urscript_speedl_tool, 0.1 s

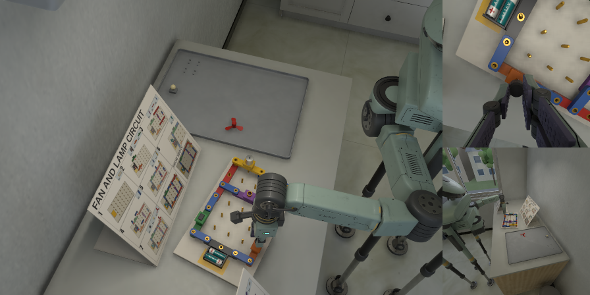R 137 1127 501, -1 100 0, -4 0 100, 17. Base. Camera 1227, 2 82 58, 100 -3 0

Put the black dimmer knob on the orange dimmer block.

speedl(in_tool([0.000, -0.002, 0.046, 0.01, -0.04, 0.00]), a=5)
rq_move(228)
set_base([0.000, 0.000, 0.00])
